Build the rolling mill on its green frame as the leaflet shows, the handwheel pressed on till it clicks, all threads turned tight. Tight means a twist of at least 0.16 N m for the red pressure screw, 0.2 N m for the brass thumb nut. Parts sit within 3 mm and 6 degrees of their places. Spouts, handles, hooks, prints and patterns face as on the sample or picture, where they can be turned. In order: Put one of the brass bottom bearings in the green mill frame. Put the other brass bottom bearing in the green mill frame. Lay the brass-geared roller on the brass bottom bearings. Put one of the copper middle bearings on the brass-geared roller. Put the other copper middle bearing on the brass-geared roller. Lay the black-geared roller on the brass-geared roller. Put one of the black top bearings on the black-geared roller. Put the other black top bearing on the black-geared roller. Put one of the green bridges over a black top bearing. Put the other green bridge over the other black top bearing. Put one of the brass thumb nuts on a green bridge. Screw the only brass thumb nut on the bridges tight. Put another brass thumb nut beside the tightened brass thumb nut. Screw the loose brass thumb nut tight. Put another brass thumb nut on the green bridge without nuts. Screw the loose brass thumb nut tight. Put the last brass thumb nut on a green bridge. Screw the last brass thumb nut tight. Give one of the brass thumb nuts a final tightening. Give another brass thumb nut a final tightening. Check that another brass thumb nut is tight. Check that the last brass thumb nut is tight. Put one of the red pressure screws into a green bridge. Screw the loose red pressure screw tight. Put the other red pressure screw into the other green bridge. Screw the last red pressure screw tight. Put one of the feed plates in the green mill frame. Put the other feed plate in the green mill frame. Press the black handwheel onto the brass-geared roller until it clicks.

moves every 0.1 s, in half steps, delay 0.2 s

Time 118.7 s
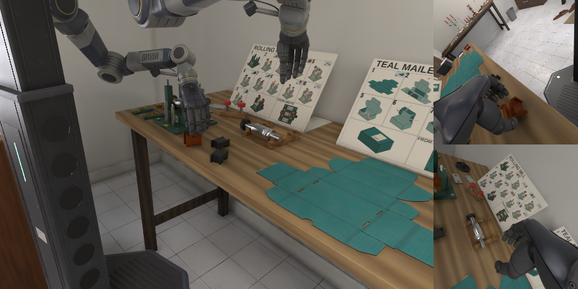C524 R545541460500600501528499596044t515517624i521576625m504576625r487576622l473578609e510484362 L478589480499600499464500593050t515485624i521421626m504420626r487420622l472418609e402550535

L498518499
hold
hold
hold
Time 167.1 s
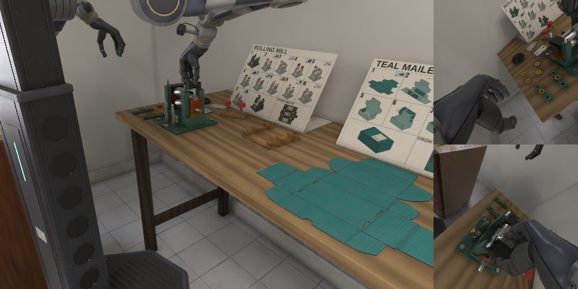C524 R477558520506599492433510573029t515524624i521568626m504568626r487567622l473564609e540486447 L393541570500600500417500444043t515483624i521424626m504424625r487423622l472421609e335544516

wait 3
R499498498501500498500r500496499
R498500499505500496500
R498508499
R499514498
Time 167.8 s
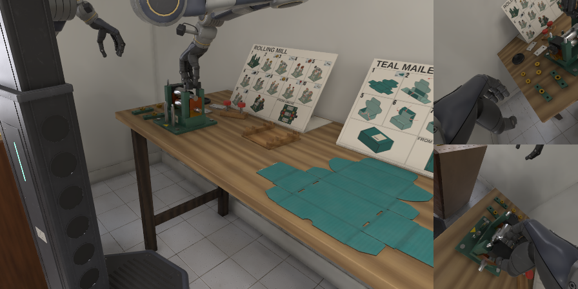C524 R476558520507599493433510573029t515524624i521568626m504568626r487566622l473564609e540486447 L393541570500600500417500444043t515483624i521424626m504424625r487423622l472421609e335544516

R501512496
hold
hold
hold
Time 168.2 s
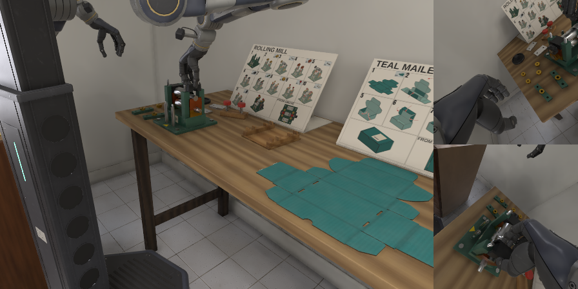C524 R477561520508600494433509574029t515524624i521568626m504568626r487566621l473564609e540487447 L393541570500600500417500444043t515483624i521424626m504424625r487423622l472421609e335544516

R499498496503500497500
R500500494507500494500
R500502494
R501504496
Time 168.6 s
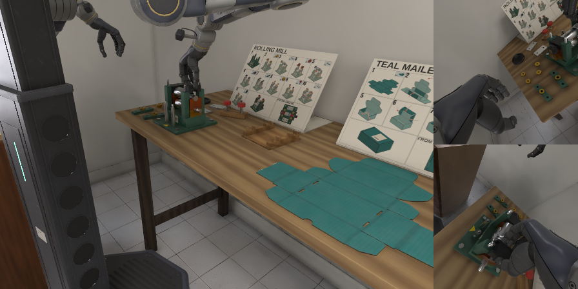C524 R477561520509600495433509574029t515524624i521568626m504568626r487566621l473564609e540487447 L393541570500600500417500444043t515483624i521424626m504424625r487423622l472421609e335544516

R501506496502500501500
R503508495505500503500
R502508493506500505500
R502506493506500505500
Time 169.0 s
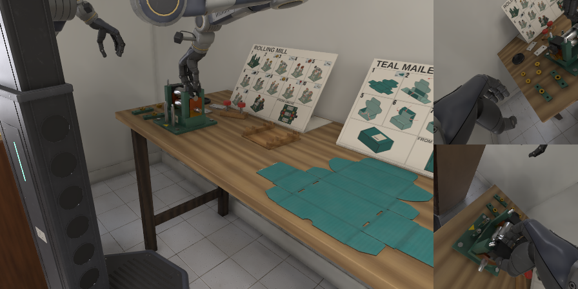C524 R477562520510600499433508574029t515524624i521568626m504568626r487565621l473564609e540488446 L393541570500600500417500444043t515483624i521424626m504424625r487423622l472421609e335544516

R502502493505500503500
R501500496
hold
hold
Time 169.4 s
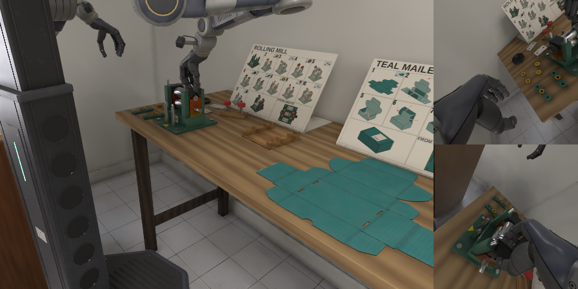C524 R477564519507600502433503575029t515525624i521568626m504568626r487565621l473564609e541490444 L393541570500600500417500444043t515483624i521424626m504424625r487423622l472421609e335544516

Rt500516496i500490497m500494498r501498499
Rt500506499i500497499m500498499r500499500
Rt500499500i500501500m500501500r500501500l500501500
Rt500498500i500502500m500502500r500503500l500503500
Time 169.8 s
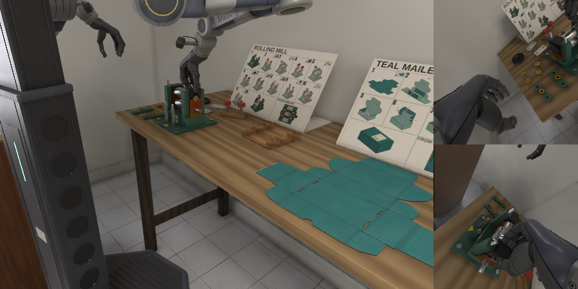C524 R477564519507600502433503575029t515524624i521568626m504568626r487565621l473564609e541490444 L393541570500600500417500444043t515483624i521424626m504424625r487423622l472421609e335544516

Rt500497500i500503500m500503500r500504500l500504500
Rt500494500i500507500m500507500r500510500l500511500
Rl500512500
Ri500503500
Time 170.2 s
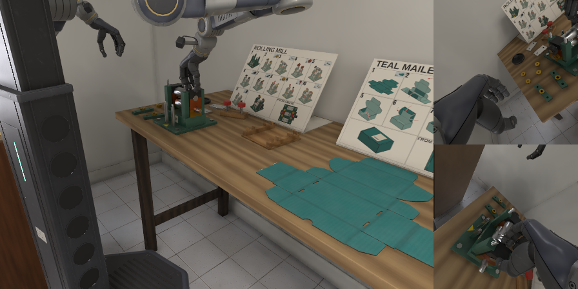C524 R477563519507600502433503574035t515521624i522572626m504571626r487569621l473567609e541489444 L393541570500600500417500444043t515483624i521424626m504424625r487423622l472421609e335544516

Rt500499500
hold
R499498498
R499484498e498486501
R501466498e500478494
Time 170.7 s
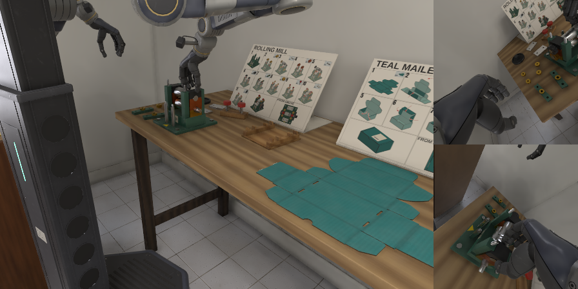C524 R477563519507600502433503574044t515517624i522576626m504576626r487576621l473578609e541489444 L393541570500600500417500444043t515483624i521424626m504424625r487423622l472421609e335544516

R499458496e502480491
R499462496e500482494
R499476496
hold
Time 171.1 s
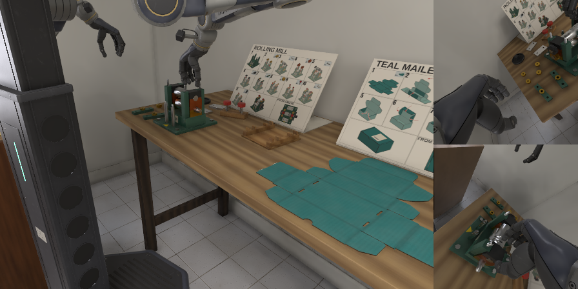C524 R477557519507600502433503575044t515517624i522576626m504576626r487576621l473578609e541485442 L393541570500600500417500444043t515483624i521424626m504424625r487423622l472421609e335544516

hold
hold
hold
hold
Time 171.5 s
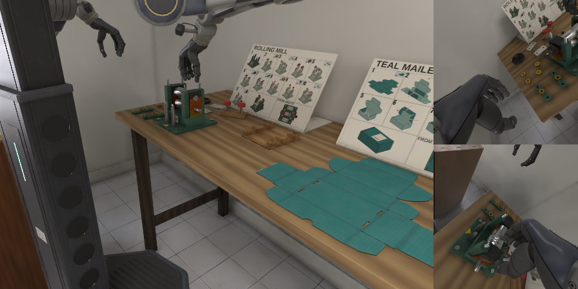C524 R477555519507600502433503574044t515517624i522576626m504576626r487576621l473578609e541484442 L393541570500600500417500444043t515483624i521424626m504424625r487423622l472421609e335544516

Lt500503501i500496501m500498501r501502499
Lt500512501i501486501m501491501r501515493l501507499
Lt500522500i501479500m501480501r502530477l504524491
Lt500524498i502476497m502475499r502531459l507538471
Lt500518497m502480498r500518457l505530456
Lm501489499r501506471l502513464
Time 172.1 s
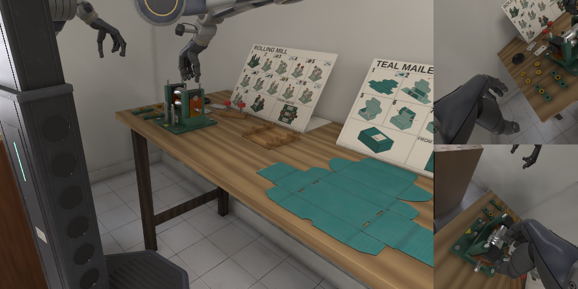C524 R477555519507600502433503574044t515517624i522576626m504576626r487576621l473578609e541484442 L393541570500600500417500444085t515503625i523402626m505405627r489454597l477449598e335544516

Ll500501483
Lr500500496l501500496
Lr500500498l501500498
hold
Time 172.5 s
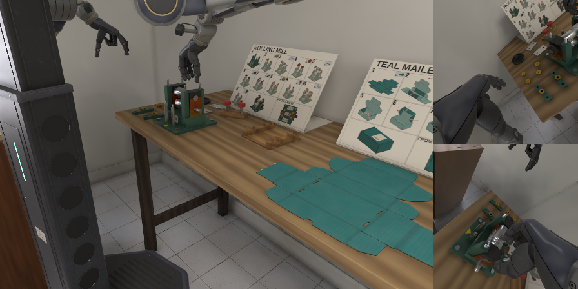C524 R477555519507600502433503574044t515517624i522576626m504576626r487576621l473578609e541484442 L393541570500600500417500444096t515513623i524394624m506393625r490460567l479462562e335544516

Lt500496501i500502501m500504500
R510498491500504500500 L505508496t501499501i500500501m500501500l500500499
R525494478500510500500 L515526494500498500500
R544488460499518502500e510488436 L529550491500496500500l500499499
R565486443499526502500e508478408 L541572490500494500500
R576484432501532502500e505500384 L547584488502494499500
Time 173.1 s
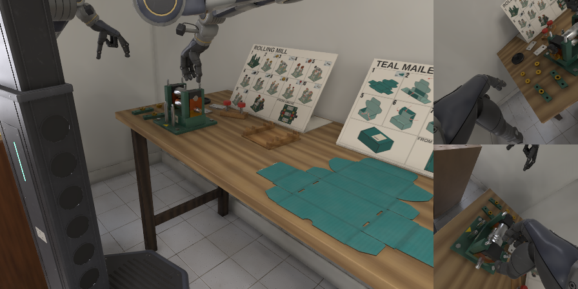C524 R480554516507600502437503578044t515517624i522576626m504576626r487576621l473578609e542483435 L395545569500600500418500443096t515512623i523396625m506395625r490460566l479462561e338548513

R579484429501534502500e498518373 L550588487502494499500
R581482430499534502500e484506377 L550590487500492500500
R581482430499534502500e471494381 L549592490500492500500e593560435
R580482431501534502500e460492385 L547590490502494499500e629560422
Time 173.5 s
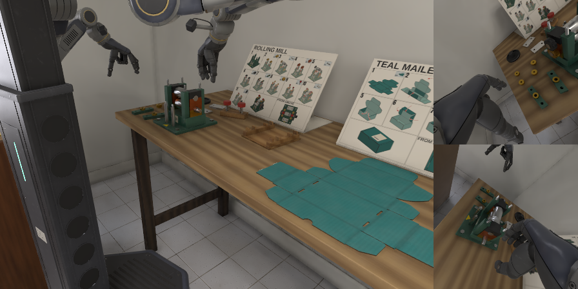C524 R497551502505600500458502591044t515517624i522576626m504576626r487576621l473578609e541483408 L406564567500600500421500439096t516512623i523396625m506395625r490460566l479461560e349560501

R578484431501532502500e452494393 L549588490502494501500e646546417
R580482431499532502500e446496403 L541574490501494502500e628524431
R580482431499534502500e443498413 L531556491
R578482431501534502500e439500422 L515534494500498500500
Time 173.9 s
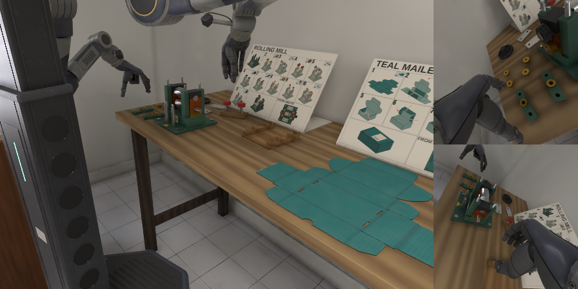C524 R514547487503600500482501598044t515517624i522576626m504576626r487576621l473578609e530482383 L417584565500600500424500435096t516512623i523396625m506395625r490460566l479461560e378570485

R576482432501534502500e441502434
R576482434501534502500e444500444
R576484434500532500500e450500457
R565486443500526500500e462502472
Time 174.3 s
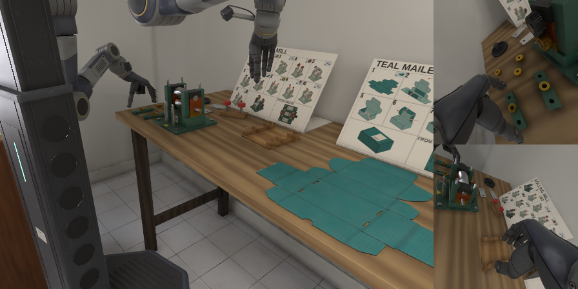C524 R532543471501600500508500600044t515517624i522576626m504576626r487576621l473578609e517482368 L420590564500600500425500434096t516511623i523396625m506395625r490460566l479461560e384569481

R546488459501520502500e473500479
R526492476500512500500
R508496491
hold
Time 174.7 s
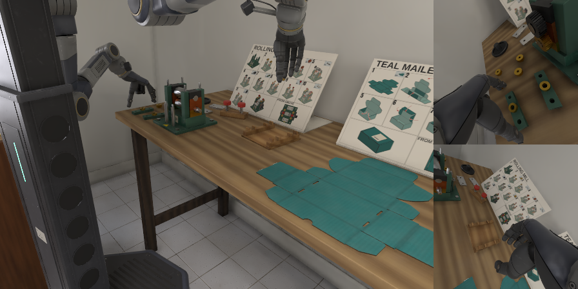C524 R545540460500600500526500596044t515517624i522576626m504576626r487576621l473578609e510483363 L420590564500600500425500434096t516511623i523396625m506395625r490460566l479461560e383570481

hold
hold
hold
hold
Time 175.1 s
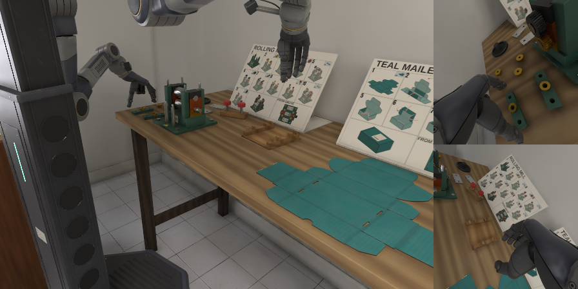C524 R545540460500600500527500596044t515517624i522576626m504576626r487576621l473578609e510483363 L420590564500600500425500434096t516511623i523396625m506395625r490460566l479461560e384570481

R494498502 L496500501
hold
hold
hold
L500514500
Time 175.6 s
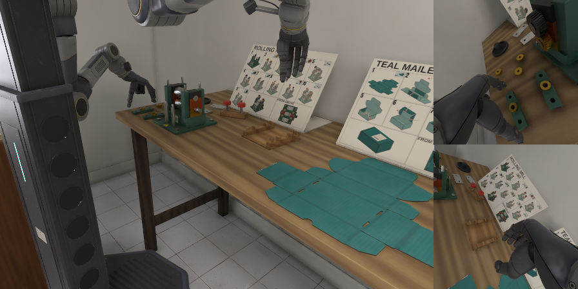C524 R545540460500600500527500596044t515517624i522576626m504576626r487576621l473578609e510483363 L419590565500600500425500434096t516511623i523396625m506395625r490460566l479461560e383570481

L500530500
L500536500
L498534501e518496484
L498520499e506496492
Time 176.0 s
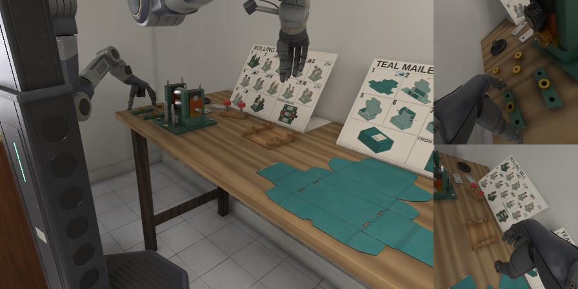C524 R545540460500600500527500596044t515517624i522576626m504576626r487576621l473578609e510483363 L420595565500600500425500434096t516511623i523396625m506395625r490460566l479461560e388569479

hold
hold
hold
Lt499491501i500504500m500505500
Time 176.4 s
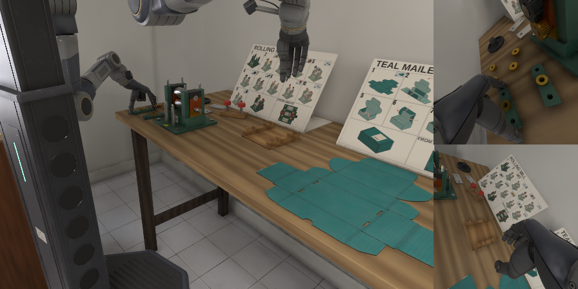C524 R545540460500600500527500596044t515517624i522576626m504576626r487576621l473578609e510482363 L420598565500600500425500434096t516511623i523396625m506395625r490460566l479461560e388569477

Li500504500
Li500501500m500505500
Lt500500501i500496499m500505500
Lm500505500
Lm500505500
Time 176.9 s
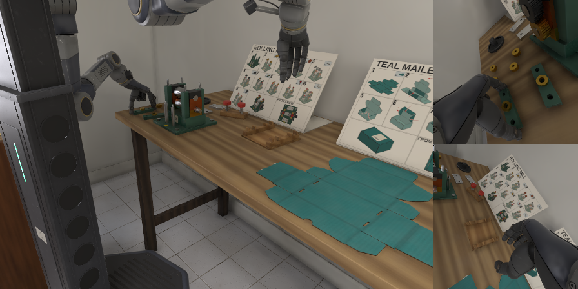C524 R545540460500600500527500596044t515517624i522576626m504576626r487576621l473578609e510482363 L420598565500600500425500434091t514506624i523401626m506400625r490460566l479461560e388569477

Lt500492501i500501500m500502500r500500499l500500499
Lt500484502i500505501m500504500r500500497l500500497
Lt500479502i500508502m500507500l501500497
Lt500483502m500510500r500500497
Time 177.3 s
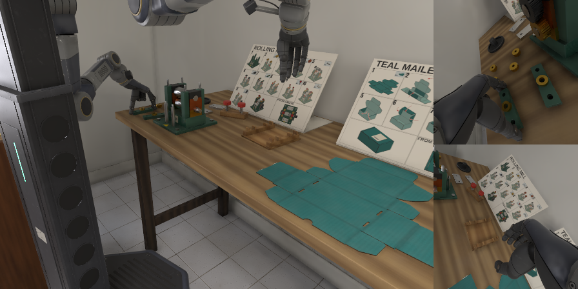C524 R545540460500600500527500596044t515517624i522576626m504576626r487576621l473578609e510482363 L420598565500600500425500434092t515507625i523398625m506402625r490460566l479461560e388569477

L500490500t500484501i500507502m500513500r500500497l501499497
L501476498
L510454493m500512500r500500497l500500498
L528434483r500499497l500500498
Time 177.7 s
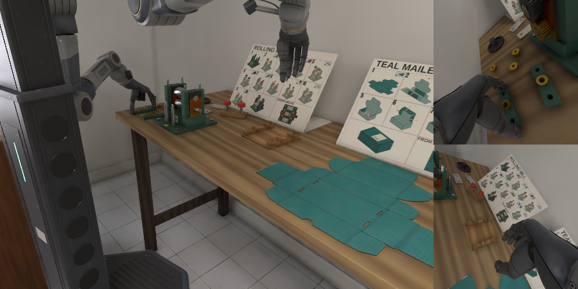C524 R545540460500600500527500596044t515517624i522576626m504576626r487576621l473578609e510482363 L420597565500600500425500434087t515503625i524400626m506401625r490460562l479460556e387569478

L544426472500502500500
L551424468r500499497l500499498
L554424470e429492584
L554424470499502498500e435482605
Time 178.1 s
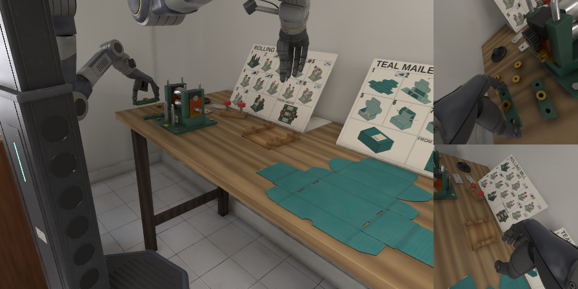C524 R545540460500600500527500596044t515517624i522576626m504576626r487576621l473578609e510482363 L428583560500600500424500435087t515503625i524400626m506401625r490459559l479460553e377569487

L551426468t499483501r500499499l500499499e457472615
L553424468
L555424469
L555424469500502500500r500499499
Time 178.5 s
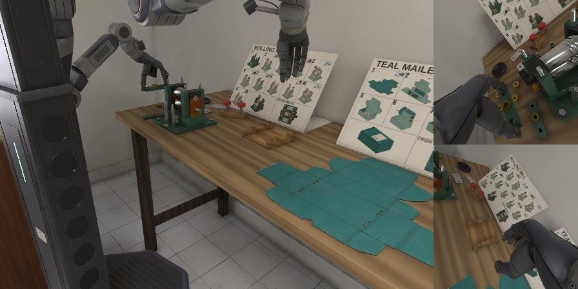C524 R545540460500600500527500596044t515517624i522576626m504576626r487576621l473578609e510482363 L439566553500600501424500435087t515503625i524400626m506401625r490458557l478459552e368564511

L555424467
L555424467
L550456471499502498500
L537508477
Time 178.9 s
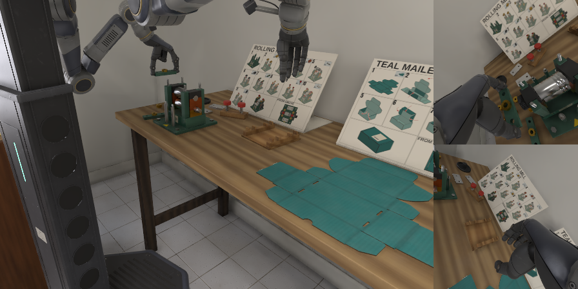C524 R545540460500600500527500596044t515517624i522576626m504576626r487576621l473578609e510482363 L452550547499600501423500436087t514503624i524400626m506401625r490457556l478458551e380552535

L519542486e495520476
L505546494e481524470
L498530499
L498512499
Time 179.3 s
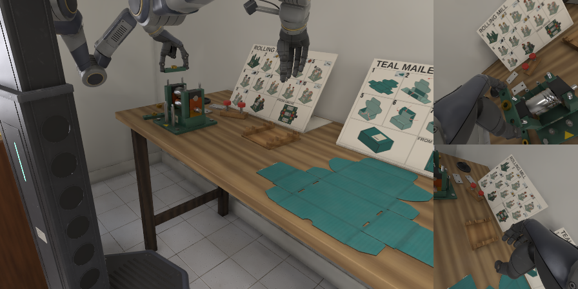C524 R545540460500600500527500596044t515517624i522576626m504576626r487576621l473578609e510483363 L459552542500600500423500437087t514503624i524400626m506401625r490457556l478458551e381554532

hold
hold
hold
L496498499497498497500
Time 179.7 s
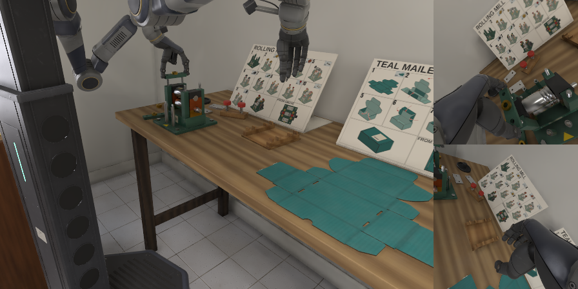C524 R545540460500600500527500596044t515517624i522576626m504576626r487576621l473578609e510483363 L460555542500600500423500437087t514503624i524400626m506401625r490457556l478458551e380555531

L496500499496498493500
L498504499
L498508499
L498510499
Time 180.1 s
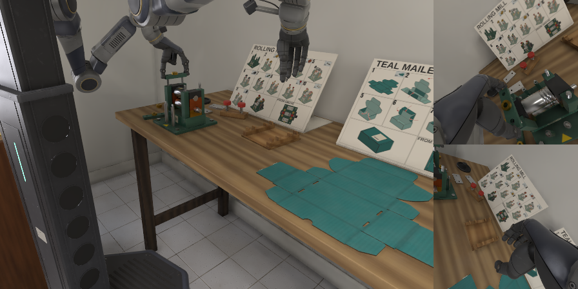C524 R545540460500600500527500596044t515517624i522576626m504576626r487576621l473578609e510483363 L459556542503600498423501436087t514503624i524400626m506401625r490457556l478458551e379557529

L498508499
L498504499
hold
hold
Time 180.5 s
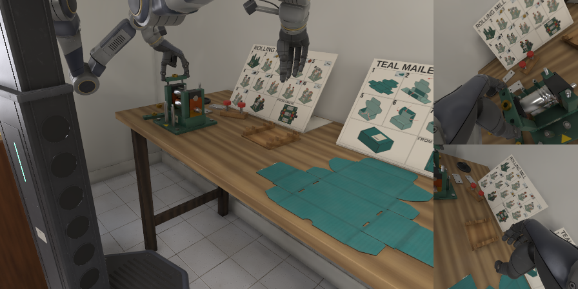C524 R545540460500600500527500596044t515517624i522576626m504576626r487576621l473578609e510483363 L459558542503600498423501436087t514503624i524400626m506401625r490457556l478458551e378558527

hold
L496498501499500498500
L496500501
L498508499501500498500
L498514499t501483502i499505501m501512500
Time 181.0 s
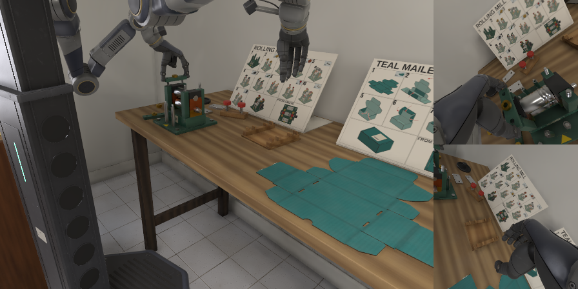C524 R545540460500600500527500596044t515517624i522576626m504576626r487576621l473578609e510483363 L459558542504600498423502436087t514503624i524400626m506401625r490457556l478458551e378558526

L498516499
L498514499
L498508499
hold
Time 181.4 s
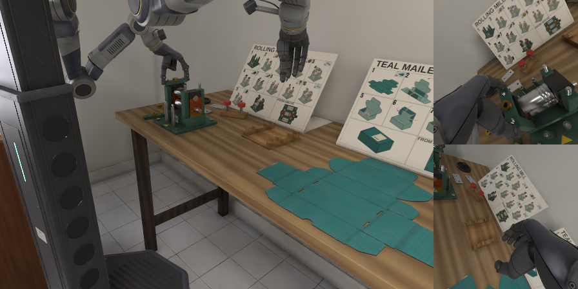C524 R545540460500600500527500596044t515517624i522576626m504576626r487576621l473578609e510483363 L459562542504600499423503436087t515503625i523400626m507401625r490457556l478458551e376561522

hold
Lt500488501i499504501m500509500
Lt500496500i500501500m500503500
Lt500501500i500499500m500499500
Lt500502500i500498499m500498500
Lt500503500i500497499m500497500
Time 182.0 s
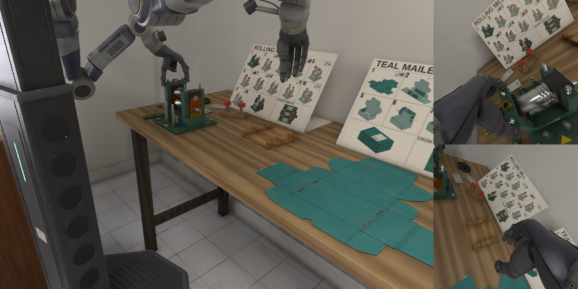C524 R545540460500600500527500596044t515517624i522576626m504576626r487576621l473578609e510483363 L459562542504600499423502436090t515505624i523400626m507401625r490457556l478458551e376561521

Lm500496500
Lt500502500m500497500
hold
Li500496499
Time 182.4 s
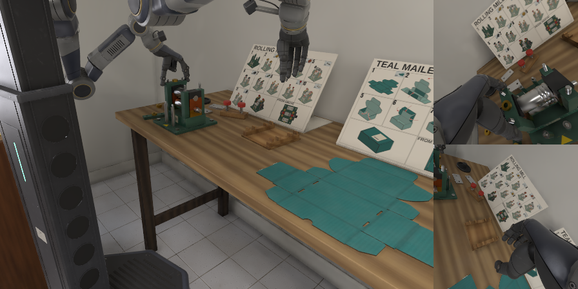C524 R545540460500600500527500596044t515517624i522576626m504576626r487576621l473578609e510483363 L459562542504600499423503436096t515509624i523399626m507396625r490457556l478458551e376561521

hold
L498496499m500499500r500500501
L498480499t500501500i500499500r500503503l500501504
L498464501t500502500r500502506l500501503
L498456501r500501504l501503504
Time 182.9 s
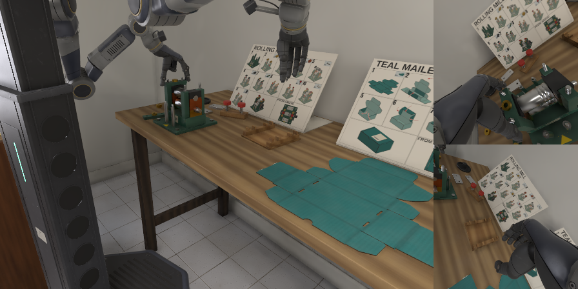C524 R545540460500600500527500596044t515517624i522576626m504576626r487576621l473578609e510483363 L459562542504600499423503436096t515509624i523396625m507396625r490457556l478458551e376561522

L498456499r500500503l501502503
L498472499i501499500r500500502l501501503
Lr500500502
Lr500500502l500500502
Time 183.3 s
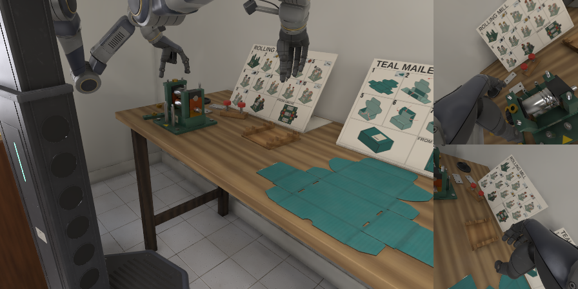C524 R545540460500600500527500596044t515517624i522576626m504576626r487576621l473578609e510483363 L459553542504600499423503436096t515510623i523396625m507395625r490460562l479461556e380556530

Lr500500502
L496498499t500501500i500498499m500499500r500500502
L490482501500502500500l500500501e497486518
L478468504500506500500
L445470512501514502500i500497499
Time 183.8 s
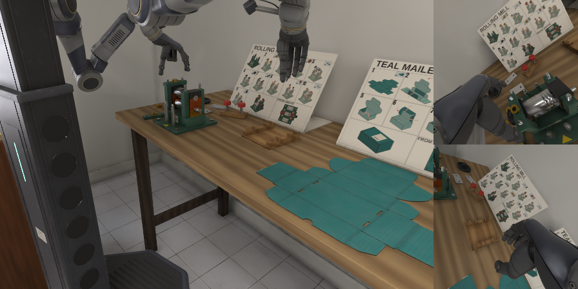C524 R545540460500600500527500596044t515517624i522576626m504576626r487576621l473578609e510483363 L459552542504600499423503436096t515511623i524397625m507395625r490460565l479461559e380556530

L414484519501522504500
L402506521502524506500
L410530518502522506500
L443556511501514504500
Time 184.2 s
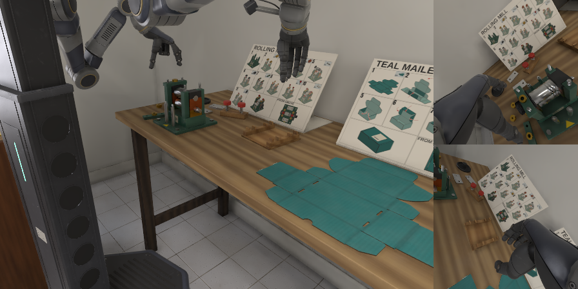C524 R545540460500600500527500596044t515517624i522576626m504576626r487576621l473578609e510483363 L446547546502600499416501446096t515512623i524397625m507395625r490460565l478461559e370556528

L476576505501506502500
L494580502
L498578499
L498576499
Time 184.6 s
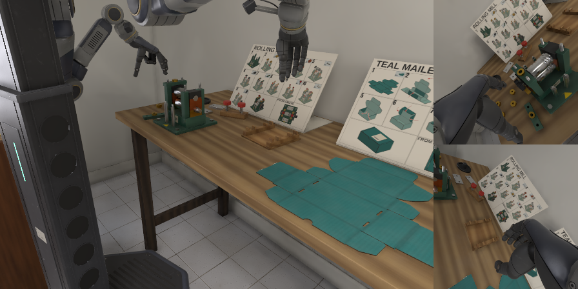C524 R545540460500600500527500596044t515517624i522576626m504576626r487576621l473578609e510482363 L435561548500600499411500454096t515512623i524396625m507395625r490460565l478461559e368565506

L498574499
L498574501
L500572500
L499562498e578488427
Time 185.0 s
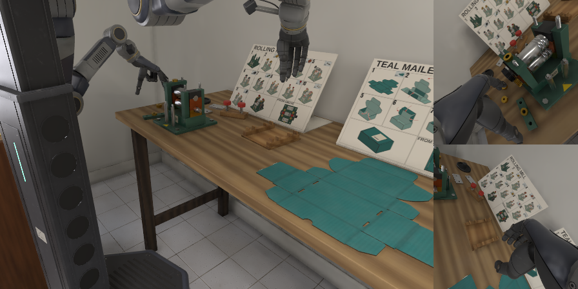C524 R545540460500600500527500596044t515517624i522576626m504576626r487576621l473578609e510482363 L435577548500600500411500454096t515511623i524396625m507395625r490460565l478461559e382570482

L498550499
L496526499
L496508499
hold
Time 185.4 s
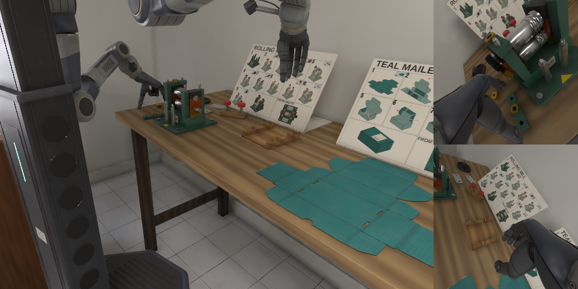C524 R545540460500600500527500596044t515517624i522576626m504576626r487576621l473578609e510482363 L436590548500600500411500454096t515511623i524396625m507395625r490460565l478461559e394567470

hold
L498514499
L498528499
L500532500
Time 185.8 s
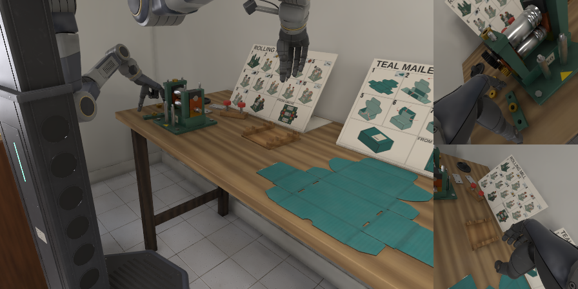C524 R545540460500600500527500596044t515517624i522576626m504576626r487576621l473578609e510482363 L435590548500600500411500454096t515511623i524396625m507395625r490460565l478461559e394567470

L498530501
L498520499
hold
hold
